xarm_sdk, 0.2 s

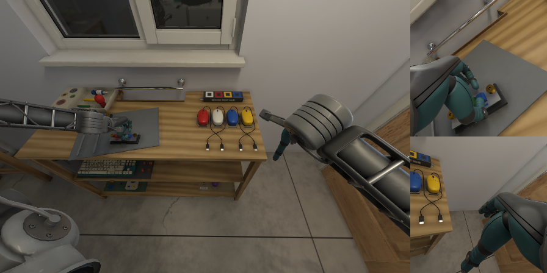R 578 39 236, 0 0 -100, 100 0 0, 96, tips 15 -12 123, 21 106 124, 4 106 125, -13 107 122. L 318 619 49, 0 -1 -100, -77 -63 0, 11, tips 17 -28 107, 18 -64 108, 7 -45 63, -10 -43 56. Camera 216 49 625, 46 40 -80, 66 -76 0
right.set_servo_cartesian([578.1, 39.2, 236.0, -180.0, 0.0, 90.0])
right.set_gripper_position(850)
right.move_thumb(14.9, -12.0, 123.1)
right.move_index(21.1, 105.6, 124.2)
right.move_middle(3.9, 106.3, 125.3)
right.move_ring(-12.5, 106.7, 121.6)
left.set_servo_cartesian([317.9, 619.0, 49.5, 179.8, -0.4, -50.8])
left.set_gripper_position(97)
left.move_thumb(17.3, -28.1, 106.8)
left.move_index(18.4, -63.5, 107.9)
left.move_middle(6.5, -44.7, 63.5)
left.move_ring(-9.8, -43.2, 56.1)

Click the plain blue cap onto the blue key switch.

right.set_servo_cartesian([578.2, 39.3, 236.0, -180.0, 0.0, 90.0])
left.set_servo_cartesian([309.5, 623.0, 94.0, 179.8, -0.4, -50.3])
left.set_gripper_position(244)
left.move_thumb(14.7, -17.3, 107.2)
left.move_index(16.4, -77.3, 107.8)
left.move_middle(6.5, -43.5, 70.2)
left.move_ring(-9.8, -40.6, 62.8)
